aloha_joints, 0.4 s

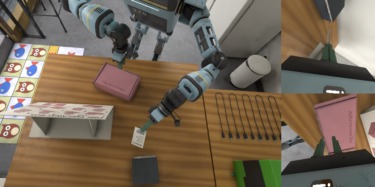R joints 131 11 -95 93 96 -84 -10, 492 20 148, 8 4 -100, 100 3 8, 26. L joints 105 44 -69 74 -106 42 -84, 763 274 152, 73 -35 -58, 55 -19 81, 0. Torso joints 357. Base. Camera 933 274 889, -40 -11 -91, -42 90 8
[1.825, 0.764, -1.198, 1.294, -1.850, 0.735, -1.461, 0.00, 2.288, 0.195, -1.651, 1.626, 1.675, -1.467, -0.180, 0.24, 0.357, 0.000, 0.000, 0.000]

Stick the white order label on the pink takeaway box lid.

[1.731, 0.773, -1.058, 1.340, -1.295, 0.933, -2.113, 0.00, 2.285, 0.117, -1.659, 1.316, 1.745, -1.555, -0.420, 0.22, 0.356, 0.000, 0.000, 0.000]
